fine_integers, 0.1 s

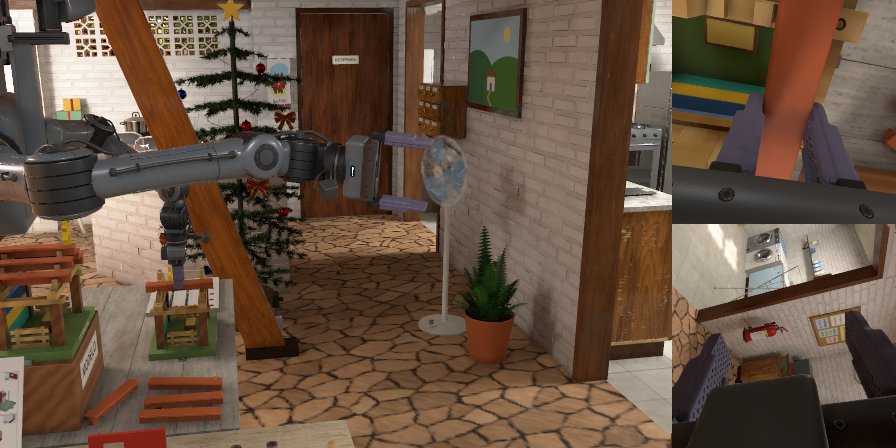R 754 -559 1498, 87 -49 -10, 3 -14 99, 94. L 388 459 1015, 0 0 -100, -10 -99 0, 33. Base. Camera 347 -1550 1692, 25 94 -25, 97 -26 -1
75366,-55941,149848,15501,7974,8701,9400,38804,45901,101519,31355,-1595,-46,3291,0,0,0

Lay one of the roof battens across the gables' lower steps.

75385,-55941,149880,15500,7973,8702,9400,38805,45904,101200,31357,-1588,-48,2294,-3,17,0
